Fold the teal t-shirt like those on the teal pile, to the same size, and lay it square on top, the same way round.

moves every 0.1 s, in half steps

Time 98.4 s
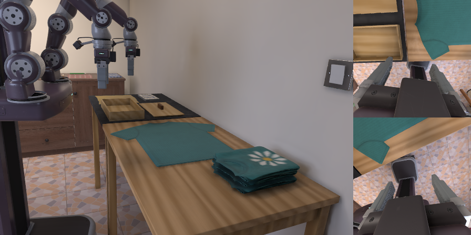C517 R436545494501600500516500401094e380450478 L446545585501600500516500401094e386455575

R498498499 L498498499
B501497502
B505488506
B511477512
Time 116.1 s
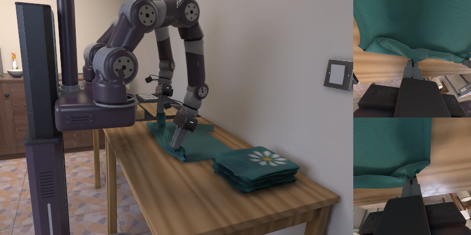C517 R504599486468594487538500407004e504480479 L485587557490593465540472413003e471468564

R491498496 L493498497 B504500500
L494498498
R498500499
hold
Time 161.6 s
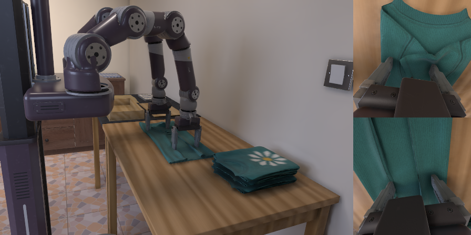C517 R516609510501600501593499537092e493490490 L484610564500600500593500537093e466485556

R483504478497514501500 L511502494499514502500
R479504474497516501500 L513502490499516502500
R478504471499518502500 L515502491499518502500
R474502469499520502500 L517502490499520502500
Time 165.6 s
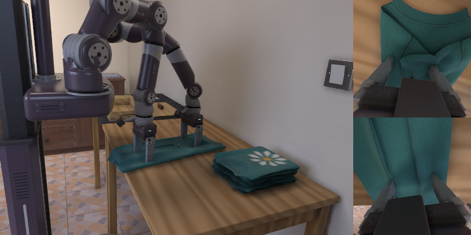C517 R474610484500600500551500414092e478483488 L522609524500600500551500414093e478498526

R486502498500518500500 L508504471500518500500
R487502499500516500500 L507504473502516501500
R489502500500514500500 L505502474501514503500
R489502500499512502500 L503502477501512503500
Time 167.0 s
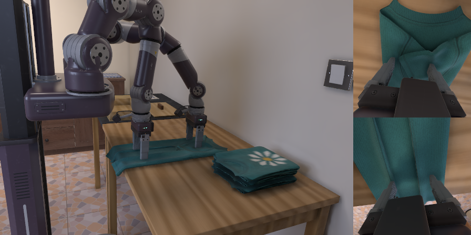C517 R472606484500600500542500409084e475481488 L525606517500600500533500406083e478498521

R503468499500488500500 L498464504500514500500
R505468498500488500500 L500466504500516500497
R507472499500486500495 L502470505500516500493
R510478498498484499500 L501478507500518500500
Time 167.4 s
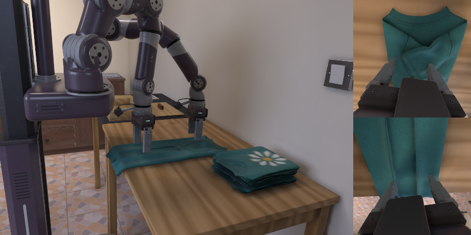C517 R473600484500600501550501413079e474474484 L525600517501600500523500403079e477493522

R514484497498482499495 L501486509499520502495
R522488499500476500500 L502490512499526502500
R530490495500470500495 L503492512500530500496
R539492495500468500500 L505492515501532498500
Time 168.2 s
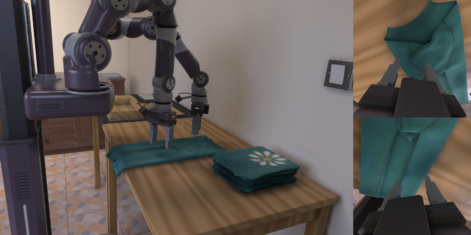C517 R493596482500600500584500446060e485470477 L528597525500600500475500403060e477492526

R549494501500478500500 L505496515500522500500
R547492502501480498495 L503496512500520500495
R549494503501478498500 L505496513500522500500
R555498504500476500500 L505498515500524500500
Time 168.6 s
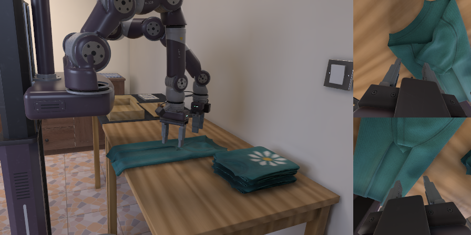C517 R504595482500600500592500461055e490470474 L529596528500600500459500409055e478492528

R558498507500474500496 L506498516500526500496
R561498510500472500500 L508498516501530498500
R563498516501468498497 L508498516501532498497
R561500519501468498500 L509498515500530500500
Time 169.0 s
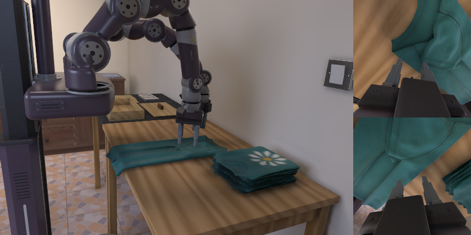C517 R518595485500600500599500483048e495473472 L532596531500600500439500421048e478494530

R560500523501470498497 L508498512500528500497
R557502524501472498500 L509500510500526500500
R557504524501474498500 L509502510500526500500
R555506523501474498500 L507504509500524500500
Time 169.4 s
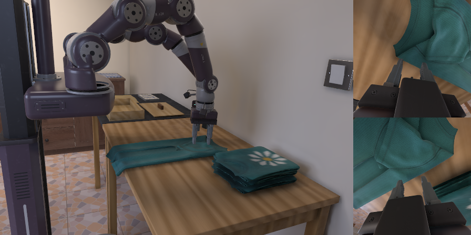C517 R530596490500600500600500502045e499478473 L533597534500600500426500433045e479496532

R555506523500474500495 L509504510501524498495
R553508523500476500500 L507506509500524500500
R553508524501476498500 L508506508500522500500
R551508524501478498500 L508506506500520500500
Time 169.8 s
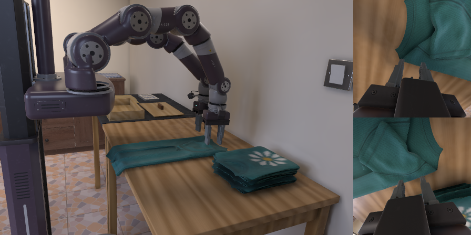C517 R544598496499600500597501524040e503486475 L536599536499600500414500449040e480500533

R548508520501478498496 L508504506501520498496
R546510519501480498500 L507506505501520498500
R540508519501482498500 L505504504498518499500
R523504512501490498500 L501502503
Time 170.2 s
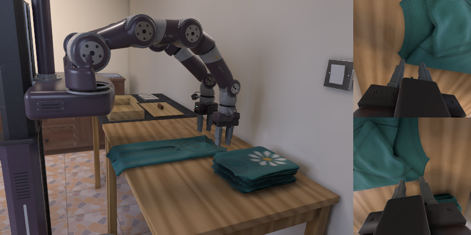C517 R553600500499600500593501538036e507496476 L538600537500600500408500462036e480503534

L500500500500502500500
R498498499501500498500
hold
hold
L497498501
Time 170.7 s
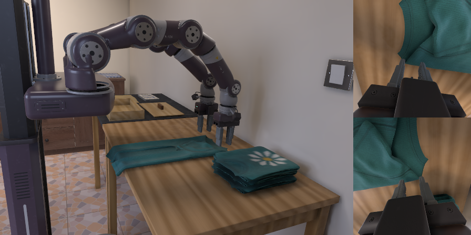C517 R554600500500600500593500538036e507497477 L538600537500600500408500462036e481503534

R497498501
hold
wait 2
R497504501 L497504501
R497510501 L497510501
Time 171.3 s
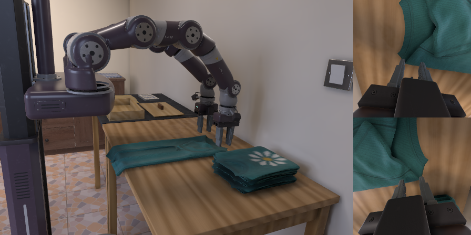C517 R554600500500600500593500538036e507497477 L538600537500600500408500462036e481504534

R497514501 L497516501
R499516502 L497518501
R499518502 L497520501
R499520502 L497520501
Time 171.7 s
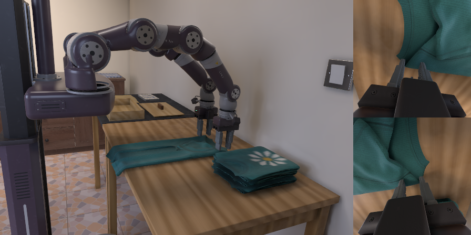C517 R554605501500600500593500538036e508501477 L538606537500600500408500462036e481508534

R499520502 L497520501
R497518501 L497518501
R497514501 L497516501
R499512502 L497512501
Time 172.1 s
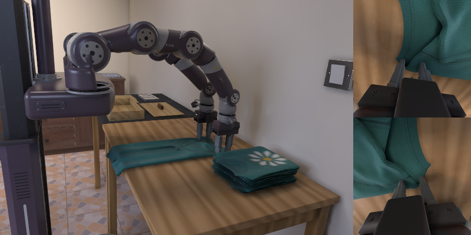C517 R554609501500600500593500538036e508505477 L538610537500600500408500462036e481512534

L497506501
hold
hold
R498506499498500506500 L497506501500500504500
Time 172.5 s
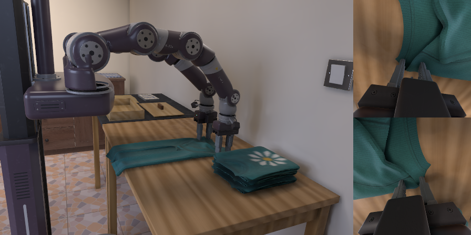C517 R554609501500600500593500538036e508506478 L538610537500600500408500462036e481513534

R498506499496500509493 L496506500500500511493
R496506498
R494506500499500502490 L494504500499500502497
R492504499500500500496 L490504498
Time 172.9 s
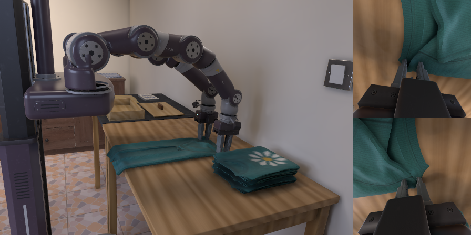C517 R554609501496600498592505538024e508509478 L538610537495600499408495462027e482516534

R493504497500500500497 L490504498500500500494
R491504496 L490504498
R489504495499500502490 L490504498502500501496
R491504496499500502494 L490504498e505496498
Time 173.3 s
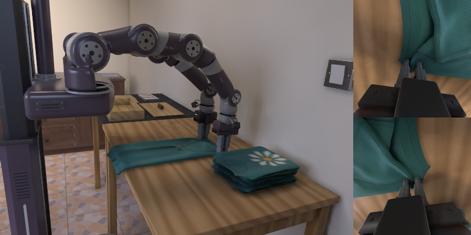C517 R553609501495600498592505538015e508507478 L537610537496600500408496462017e481514534

R491506496500500500497 L491504496499500502494
R491504496 L490504498
R491504496500500500496 L490504498500500500497
R491504496 L490504498
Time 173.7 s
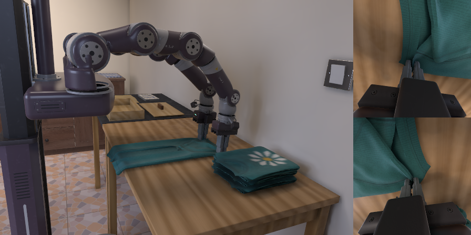C517 R552609500496600498592504538009e508506478 L536610536496600500408496462009e482512534

R489504495499500502497 L490504498500500500497
L490504498
R493506497 L490506498
hold
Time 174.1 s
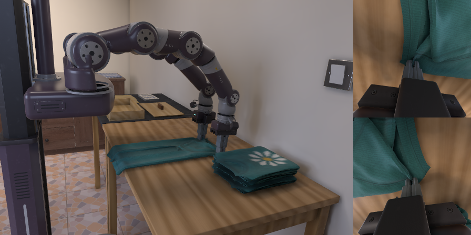C517 R551609500496600498592505538005e508505478 L535610536496600499408496462006e482511534

L494504500501500503500
R494504498499500502490 L494504500501500503490
hold
hold
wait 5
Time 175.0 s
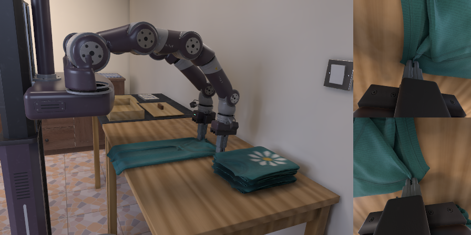C517 R551609500495600498592505538004e508505478 L535610536495600500408496462005e482511533

R494496498501500498500 L496494500501500498500
R494484498502500494500 L494484500500500496500
R494474498503500493500 L494474500501500492500
R494466500504500491500 L493464497502500490500
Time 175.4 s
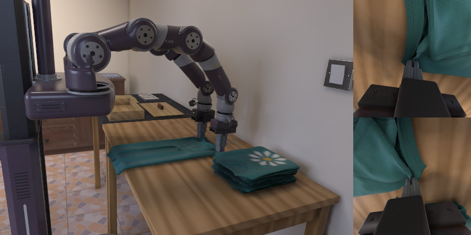C517 R551606500499600499592501538003e507500477 L534607536499600500408499462004e481505533

R492462499504500491500 L493460497500500489500
R493460497505500489500 L492460499501500487500
R491458496507500488500 L492458499500500485500
R489454495509500484500 L489454495501502483500
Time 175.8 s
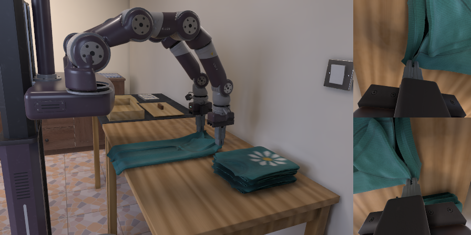C517 R550599499506600503592493538003e504489476 L533599536508600501408507462004e478492533

R487454495508500482500 L484452496501500481500
R481454494508500482500 L481452494500500480500
R477452493510500481500 L477454493500500478500
R475454492511500479500 L475454492501500477500
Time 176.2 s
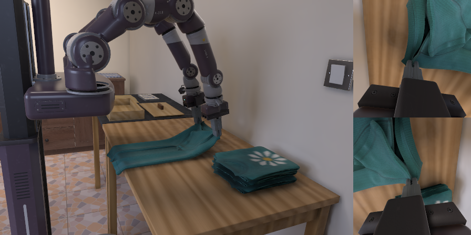C517 R546588498522597512590475537003e497475473 L530588534525597501411524462004e472478532

R474456489511500479500 L473456491499500476500
R472458490511500479500 L472460488499500476500
R470464489511500479500e483480493 L471464488499500476500e457468493
R470466489510500481500e491482496 L471466488500500478500e455474494
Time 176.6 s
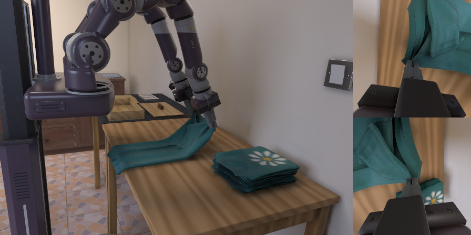C517 R540579495538590520584457534003e490465469 L524579532543590501417540462004e463468530

R471468488510500482500 L471470488500500480500
R471472488509500484500e466484483 L470472489500500480500e486488498
R472478488509500484500 L472478490499500482500
R477480493505500487500e488496493 L478480491497500486500e476490496
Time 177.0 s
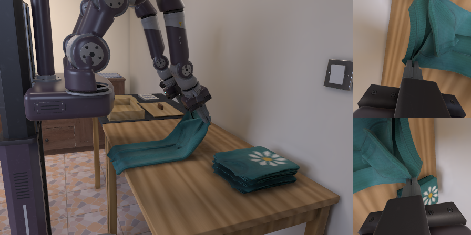C517 R534573493549583526578444530003e484460466 L517573529556583501423552462004e456462529

R486488496503500493500 L487488495499500491500
hold
hold
hold
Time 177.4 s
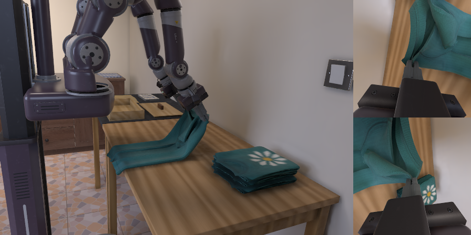C517 R532572492552581528576442529003e483459466 L516572529559581500425555462004e454462529

hold
R496498498
hold
hold
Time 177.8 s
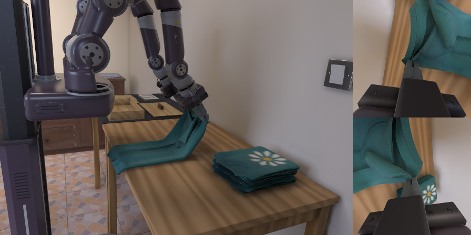C517 R532572492552581528576442529003e483459466 L516572528559581500425555462004e454462529

hold
hold
B495500500
B484500500
B471500500
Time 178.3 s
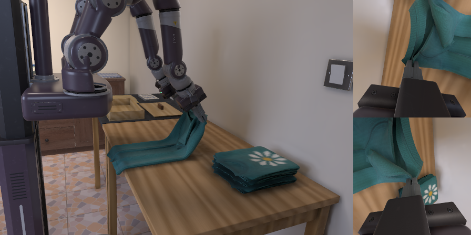C517 R529572491551581527576442529003e481459465 L513573527558581500425554462004e451462527

B459500501
B449500501
B443500500
B440500500
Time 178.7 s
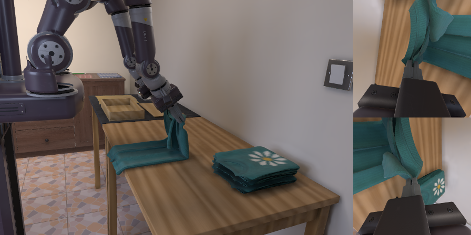C517 R506571482552581528576442529003e461459457 L490572518559581500425555462004e431461519

B442500501
B446500501
B454500500
B464500500
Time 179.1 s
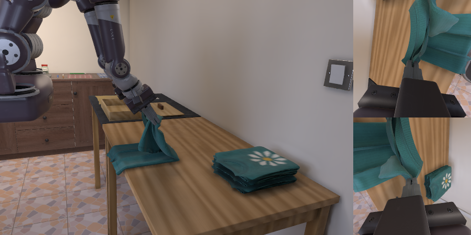C517 R485571473552581528576441529003e439459448 L469571510559581501426555462004e409462511

B477500500
L504502502 B490500500
hold
hold
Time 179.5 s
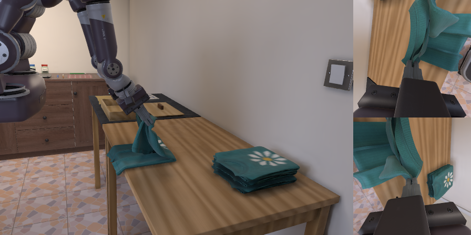C517 R482572472552581528576442529003e433459446 L466572508559581501425555462004e404462508

hold
hold
hold
hold
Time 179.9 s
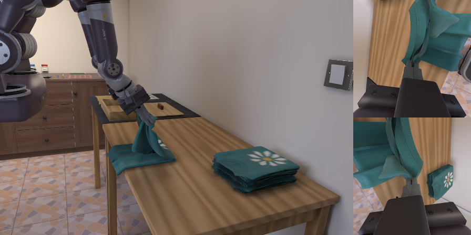C517 R482572472552581528576442529003e433459446 L465572508559581501425555462004e404462508

hold
hold
hold
hold
